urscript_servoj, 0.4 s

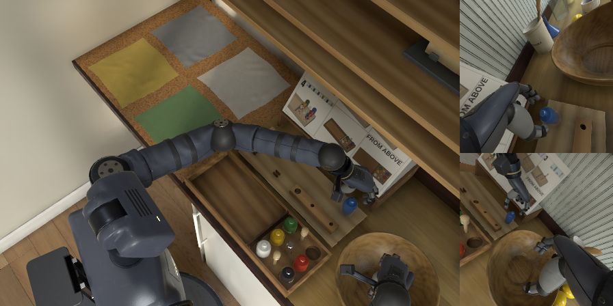R joints 83 60 -62 98 -95 76 -172, 574 -275 203, 0 0 -100, 87 50 0, 69, tips 15 5 124, 24 89 125, 6 89 126, -10 40 66, -21 39 59. L joints 81 8 -69 61 61 -67 19, 687 -38 114, 0 0 -100, -85 53 0, 55, tips 15 -12 124, 24 -82 125, 6 -82 125, -10 -40 66, -21 -39 60. Torso joints 702. Base. Camera 113 -374 1332, 22 45 -87, 90 -44 0
servoj([1.4499, 1.0401, -1.0802, 1.7165, -1.6609, 1.3207, -3.0097]) # right
rq_move(70) # right
set_thumb([0.015, 0.005, 0.124]) # right
set_index([0.024, 0.089, 0.125]) # right
set_middle([0.006, 0.089, 0.126]) # right
set_ring([-0.010, 0.040, 0.066]) # right
set_little([-0.021, 0.039, 0.059]) # right
servoj([1.4160, 0.1377, -1.2121, 1.0717, 1.0689, -1.1719, 0.3341]) # left
rq_move(109) # left
set_thumb([0.015, -0.012, 0.124]) # left
set_index([0.024, -0.082, 0.125]) # left
set_middle([0.006, -0.082, 0.125]) # left
set_ring([-0.010, -0.040, 0.066]) # left
set_little([-0.021, -0.039, 0.060]) # left
set_torso([0.702])
set_base([0.000, 0.000, 0.0000])

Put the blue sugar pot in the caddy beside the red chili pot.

set_index([0.024, 0.088, 0.125]) # right
set_ring([-0.010, 0.040, 0.065]) # right
servoj([1.4037, 0.1410, -1.2155, 1.0766, 1.0606, -1.1622, 0.3374]) # left
rq_move(108) # left
set_ring([-0.010, -0.041, 0.066]) # left
set_little([-0.021, -0.039, 0.059]) # left
